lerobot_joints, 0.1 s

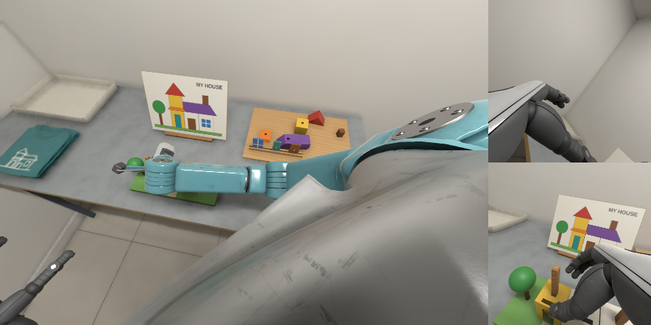R joints 31 5 -53 93 -20 -84 112, 521 -17 127, 41 37 -83, 67 -74 0, 59, tips 15 10 124, 21 83 126, 4 84 126. L joints -36 26 1 131 46 12 52, 367 231 277, 68 -73 -1, -71 -66 -25, 96, tips 15 12 123, 21 -106 124, 4 -106 125. Torso joints 380. Base. Head -38 58. Camera 99 -43 642, 42 -33 -85, -62 -79 0
{"right_j1.pos": 30.7, "right_j2.pos": 4.5, "right_j3.pos": -53.4, "right_j4.pos": 92.6, "right_j5.pos": -19.9, "right_j6.pos": -83.8, "right_j7.pos": 112.2, "right_grip.pos": 61, "right_thumb_x.pos": 15.2, "right_thumb_y.pos": 9.9, "right_thumb_z.pos": 124.5, "right_index_x.pos": 21.3, "right_index_y.pos": 83.4, "right_index_z.pos": 125.5, "right_middle_x.pos": 3.9, "right_middle_y.pos": 83.7, "right_middle_z.pos": 125.7, "left_j1.pos": -36.2, "left_j2.pos": 26.0, "left_j3.pos": 1.1, "left_j4.pos": 130.9, "left_j5.pos": 45.9, "left_j6.pos": 11.8, "left_j7.pos": 52.1, "left_grip.pos": 100, "left_thumb_x.pos": 15.1, "left_thumb_y.pos": 11.9, "left_thumb_z.pos": 123.1, "left_index_x.pos": 21.2, "left_index_y.pos": -105.6, "left_index_z.pos": 124.3, "left_middle_x.pos": 4.1, "left_middle_y.pos": -106.1, "left_middle_z.pos": 125.3, "t1.pos": 380.3, "forward.pos": 0.0, "left.pos": 0.0, "turn_left.pos": 0.0, "pan.pos": -38.1, "tilt.pos": 58.1}

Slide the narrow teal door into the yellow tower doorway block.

{"right_j1.pos": 30.5, "right_j2.pos": 4.9, "right_j3.pos": -53.2, "right_j4.pos": 94.0, "right_j5.pos": -19.8, "right_j6.pos": -84.8, "right_j7.pos": 111.7, "right_grip.pos": 62, "right_thumb_x.pos": 15.4, "right_thumb_y.pos": 9.3, "right_thumb_z.pos": 124.4, "right_index_x.pos": 21.2, "right_index_y.pos": 83.9, "right_index_z.pos": 125.5, "right_middle_x.pos": 3.5, "right_middle_y.pos": 84.0, "right_middle_z.pos": 125.8, "left_j1.pos": -36.2, "left_j2.pos": 25.9, "left_j3.pos": 1.2, "left_j4.pos": 130.9, "left_j5.pos": 45.9, "left_j6.pos": 11.8, "left_j7.pos": 52.1, "left_grip.pos": 100, "left_thumb_x.pos": 15.1, "left_thumb_y.pos": 11.9, "left_thumb_z.pos": 123.1, "left_index_x.pos": 21.2, "left_index_y.pos": -105.6, "left_index_z.pos": 124.3, "left_middle_x.pos": 4.1, "left_middle_y.pos": -106.1, "left_middle_z.pos": 125.3, "t1.pos": 380.3, "forward.pos": 0.1, "left.pos": 0.1, "turn_left.pos": 0.0, "pan.pos": -38.0, "tilt.pos": 58.1}
